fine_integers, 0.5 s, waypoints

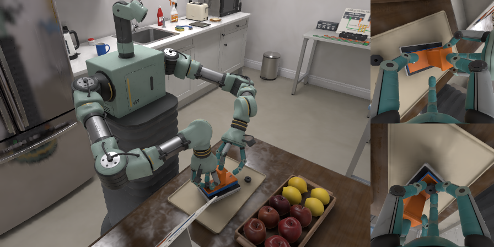R 500 -71 70, 8 12 -99, -99 9 -6, 20, tips 0 -22 146, 14 8 145, -12 12 146. L 519 13 101, 10 -63 -77, 8 -77 63, 64, tips 0 40 147, 35 -20 147, -34 -20 147. Base. Camera 910 -664 798, -55 63 -55, 76 65 -1
50034,-7076,7018,-20239,22160,598,2020,0,-2199,14644,1360,787,14486,-1173,1175,14580,51950,1279,10145,24517,1441,847,6419,0,4040,14659,3483,-2003,14704,-3435,-1993,14684,0,0,0

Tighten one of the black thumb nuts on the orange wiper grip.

50427,-7386,6817,-23991,18090,961,3547,0,-2564,14643,2194,1251,14574,-2426,1368,14628,51818,1161,9229,24778,1471,714,4883,0,3149,14562,3470,-2007,14710,-3428,-1983,14690,-7,1,1
